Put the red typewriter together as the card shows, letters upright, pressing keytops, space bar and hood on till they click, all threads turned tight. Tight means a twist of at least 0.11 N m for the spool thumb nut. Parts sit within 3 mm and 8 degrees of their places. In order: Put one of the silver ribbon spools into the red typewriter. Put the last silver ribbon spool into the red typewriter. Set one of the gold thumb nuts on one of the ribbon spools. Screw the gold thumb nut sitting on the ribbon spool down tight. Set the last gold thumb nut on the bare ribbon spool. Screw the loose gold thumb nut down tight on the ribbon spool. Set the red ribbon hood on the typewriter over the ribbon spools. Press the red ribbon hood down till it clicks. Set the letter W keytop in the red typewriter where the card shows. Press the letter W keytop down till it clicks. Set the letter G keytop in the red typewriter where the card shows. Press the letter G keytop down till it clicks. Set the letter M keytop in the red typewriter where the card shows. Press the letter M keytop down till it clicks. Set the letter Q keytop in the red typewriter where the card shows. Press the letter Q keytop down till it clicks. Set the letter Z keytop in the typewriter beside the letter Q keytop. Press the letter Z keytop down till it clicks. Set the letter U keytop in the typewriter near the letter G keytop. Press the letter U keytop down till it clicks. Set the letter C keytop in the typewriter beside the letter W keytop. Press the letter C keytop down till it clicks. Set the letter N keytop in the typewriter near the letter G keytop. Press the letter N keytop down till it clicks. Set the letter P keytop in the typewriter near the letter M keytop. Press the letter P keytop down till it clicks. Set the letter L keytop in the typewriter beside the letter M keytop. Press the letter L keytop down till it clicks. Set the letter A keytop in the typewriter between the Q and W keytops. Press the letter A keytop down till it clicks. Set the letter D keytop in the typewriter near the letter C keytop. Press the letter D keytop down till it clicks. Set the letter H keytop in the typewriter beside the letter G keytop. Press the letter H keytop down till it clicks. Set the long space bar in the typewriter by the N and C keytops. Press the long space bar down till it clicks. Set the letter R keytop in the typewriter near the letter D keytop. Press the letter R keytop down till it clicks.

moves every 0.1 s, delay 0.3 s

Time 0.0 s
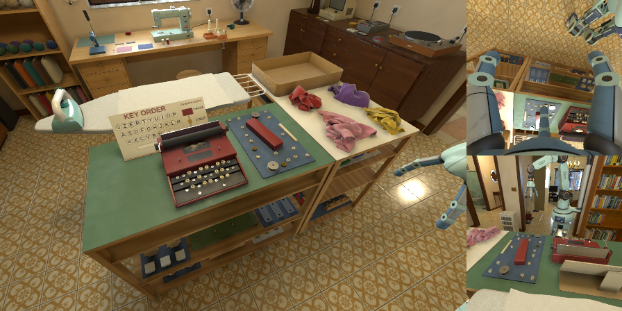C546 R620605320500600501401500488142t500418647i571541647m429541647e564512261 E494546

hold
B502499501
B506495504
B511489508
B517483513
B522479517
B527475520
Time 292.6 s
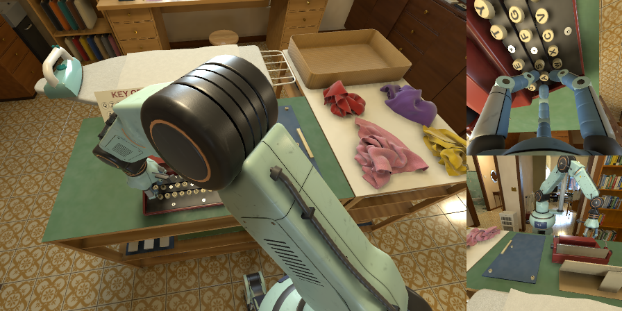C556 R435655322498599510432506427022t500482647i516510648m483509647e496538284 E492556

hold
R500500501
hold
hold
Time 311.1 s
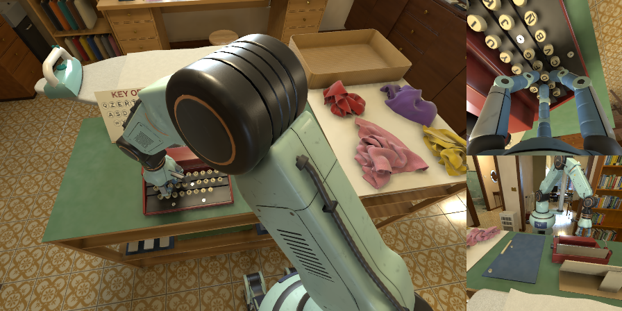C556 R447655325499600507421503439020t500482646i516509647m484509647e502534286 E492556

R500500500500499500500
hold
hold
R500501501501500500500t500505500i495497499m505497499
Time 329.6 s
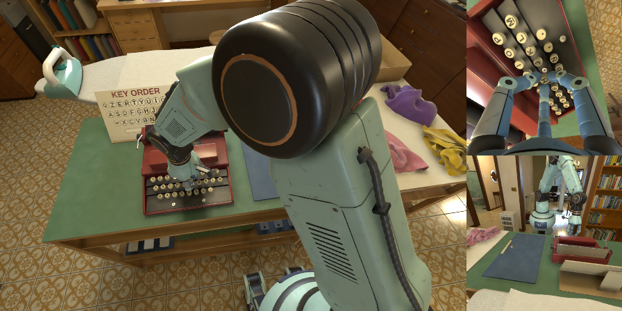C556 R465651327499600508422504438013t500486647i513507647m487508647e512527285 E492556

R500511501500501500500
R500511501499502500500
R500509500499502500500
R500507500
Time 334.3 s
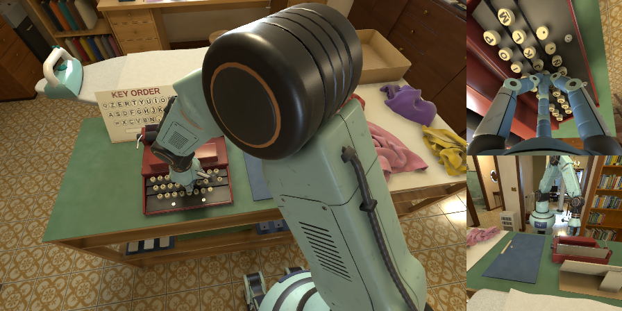C556 R463657329497599514422507437000t500492647i505501644m494502647e510529287 E492556

R509490502499502499500t500492499i507505501m495504498
R519479504499504500500t500484500i516510502m485509500
R537479507499505501500t500484501i516510502m485509500
R552488510498506500500
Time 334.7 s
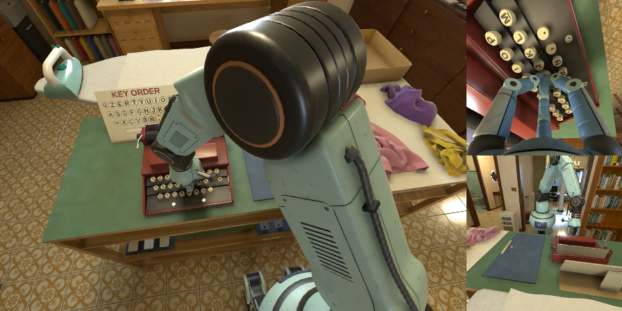C556 R466655328498599514422507438000t500490646i506503645m493504646e512527285 E492556

R560495513497507500500
R560499515498506500500
R562500517498506500500
R560500519498507500500
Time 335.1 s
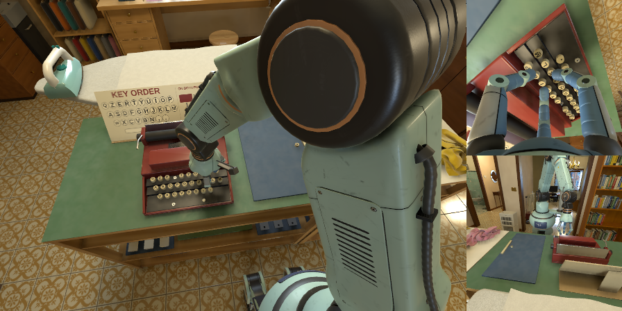C556 R486649333498599511417504445033t500475647i521512647m479512646e524520284 E492556

R559500522498507499500
R559500525498507499500
R557500528498507499500
R556500531498507499500
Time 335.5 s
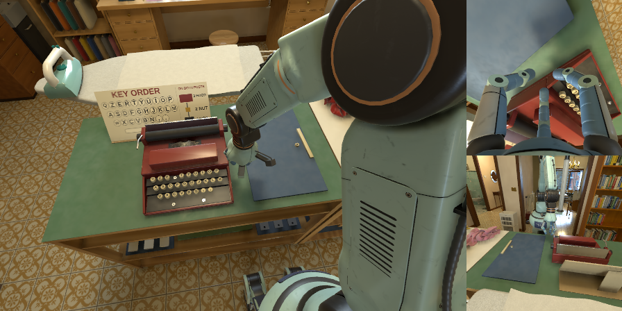C556 R512649342498600508411502454035t500475647i522513647m478513646e536519287 E492556

R554501534498507499500
R554501536498507499500
R552500537498506499500
R551501537499506499500
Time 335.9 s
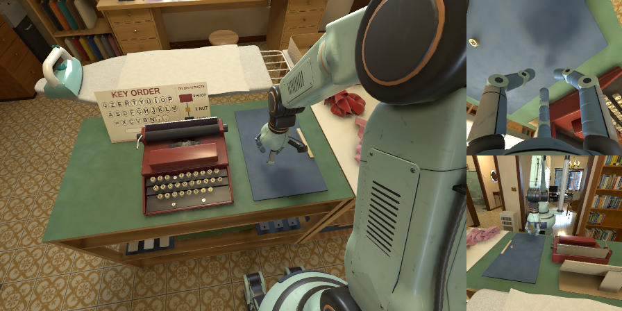C556 R537649355499600505407501463035t500475647i522513647m478513646e545522294 E492556

R549504538499507499500
R545508536499507499500
R533517527499505499500
R520524517499504499500
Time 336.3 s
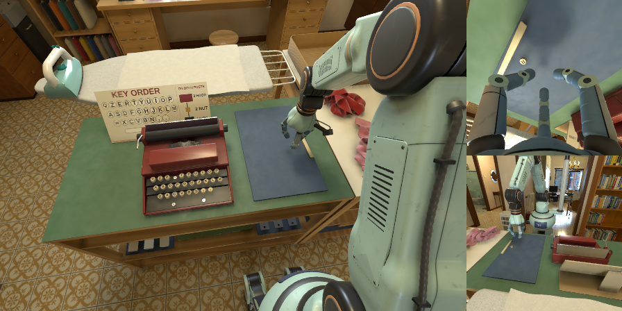C556 R559649372499600502404500472035t500475647i522513647m478513646e555531305 E492556

R509522507
R502515502501501500500
R500508500501501500500
hold
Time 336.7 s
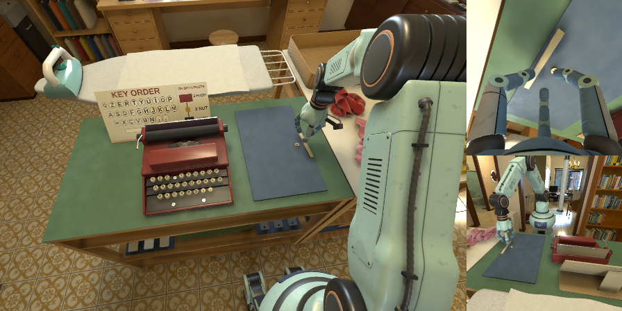C556 R570658380500600500402500478035t500475647i522513647m478513646e560541313 E492556

hold
hold
R500506501
R500512502
R501514502
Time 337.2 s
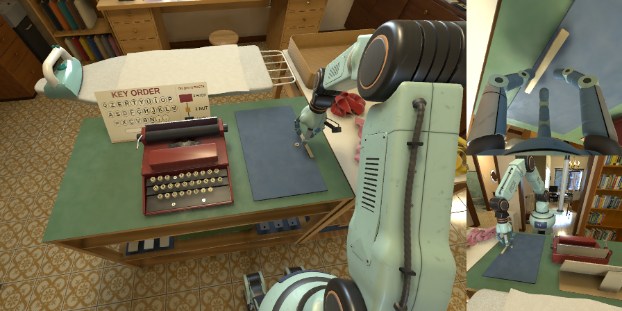C556 R570660380500600500402500479035t500475647i522513647m478513646e560542314 E492556

R501512502
R501509502
R500507501
hold
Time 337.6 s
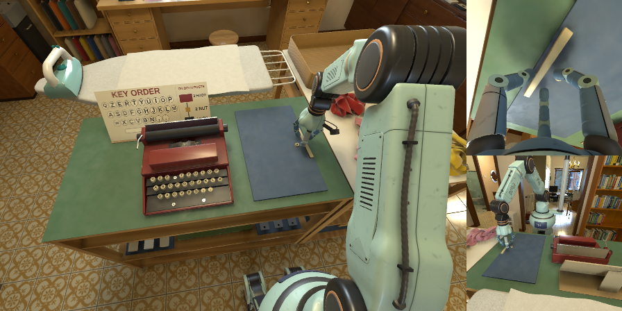C556 R570664381500600500402500479035t500475647i522513647m478513646e560545316 E492556

R500501500
hold
hold
Rt500505500i496497500m509495500
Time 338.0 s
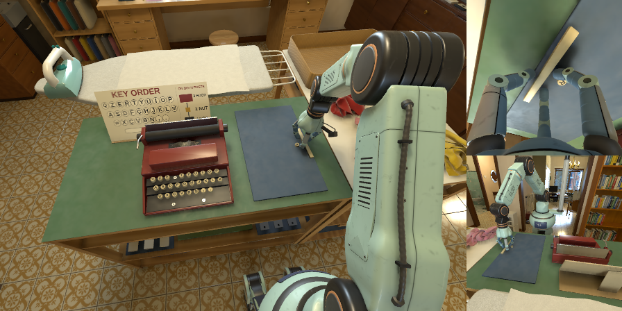C556 R570667381500600501402500479035t500475647i522513647m478513646e560546317 E492556

hold
Rt500505500i496497500m504498500
R500500500499501500500t500505500i495497500m503498500
Rt500505500i495498500
R500500500500500500500t500503499i496498498m504497498
Rt500506496i493495495m509494495
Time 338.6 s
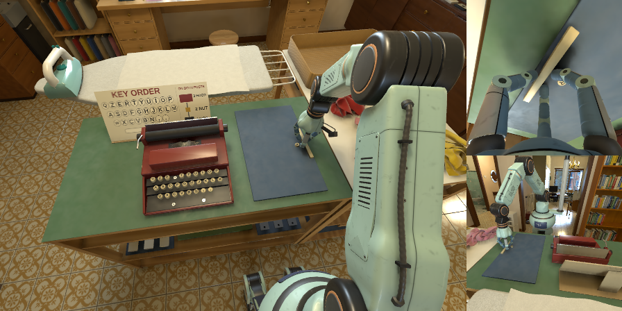C556 R570667381500600500402500479023t500480647i518510647m485509647e560546317 E492556

Rt500510495i489492493m514492492
Rt500510495i491493495m512493494
Rt500511495m508492495
Ri496495498m504492497
